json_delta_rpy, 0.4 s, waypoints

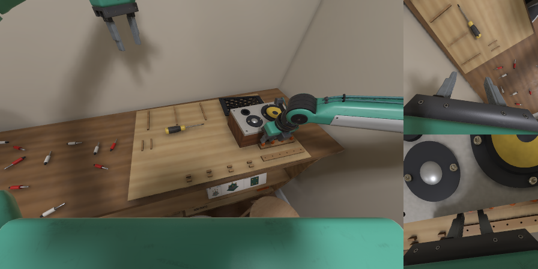R 486 -286 71, 20 5 -98, 23 -97 0, 28. L 649 237 385, 0 0 -100, -87 50 0, 58. Base. Head 0 50. Camera 132 -1 538, 63 0 -77, 0 -100 0

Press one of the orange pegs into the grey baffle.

{"right": {"position": {"x": -0.1, "y": 0.6, "z": -3.9}, "rotation": {"roll": 0.0, "pitch": -0.1, "yaw": 0.1}}, "left": {"position": {"x": -0.7, "y": 0.2, "z": 0.3}, "rotation": {"roll": -0.1, "pitch": 0.0, "yaw": 0.0}}}
